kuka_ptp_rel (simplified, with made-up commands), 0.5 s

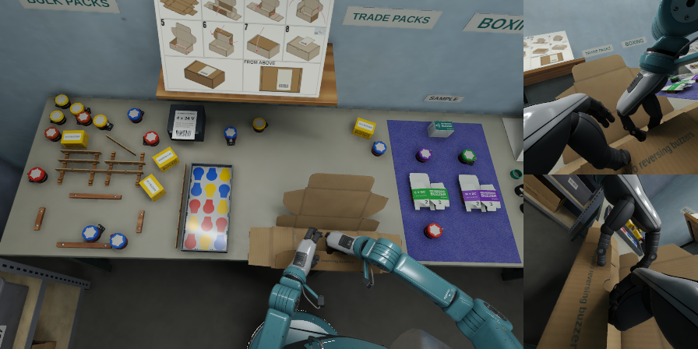R joints 31 25 -58 103 29 -59 -7, 413 -39 17, 15 -10 -98, 46 89 -2, 0, tips 13 39 123, 22 48 123, 4 50 124. L joints -16 -1 -20 114 11 -26 7, 397 27 63, 38 -49 -78, -89 3 -46, 55, tips 16 -12 124, 21 -81 125, 4 -82 126. Torso joints 360. Base. Camera 178 244 1095, 40 -4 -92, 2 -100 5

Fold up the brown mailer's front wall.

R: PTP_REL {A1 -0.09, A2 0.05, A3 -0.01, A4 0.20, A5 -0.15, A6 -0.06, A7 0.10}
L: PTP_REL {A1 -10.11, A2 -0.31, A3 -1.67, A4 7.75, A5 -3.71, A6 2.54, A7 -1.34}
L: GRIP(46.9)
L: SET_thumb({thumb_x -0.2, thumb_y 1.4, thumb_z 0.5})
